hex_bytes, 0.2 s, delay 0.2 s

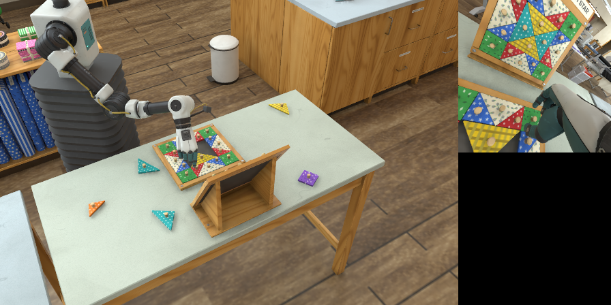R -167 1104 1159, 0 100 0, 24 0 -97, 23, tips 15 20 124, 15 73 126, 6 43 74, -10 40 66, -21 39 59. Base. Camera 1182, -2 68 74, 100 2 0

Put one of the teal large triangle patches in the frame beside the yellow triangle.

69C9B47FA7EE7F3723C51800800800800800800800800800800800800800800800800800800
